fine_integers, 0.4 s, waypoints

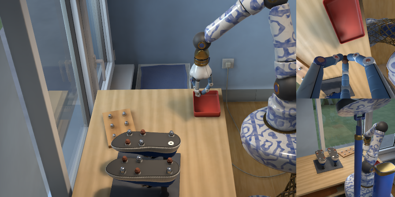R 385 -173 151, 2 1 -100, -64 77 0, 13, tips 0 -15 145, 12 6 145, -13 7 145. Base. Camera 473 1354 1278, 7 -80 -60, -100 -5 -6
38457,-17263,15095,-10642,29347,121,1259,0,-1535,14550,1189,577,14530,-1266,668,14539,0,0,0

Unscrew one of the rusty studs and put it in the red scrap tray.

36254,-22965,12829,-7244,30441,-20,68,0,-328,13945,-352,-134,13683,153,-261,13626,5,-7,-2
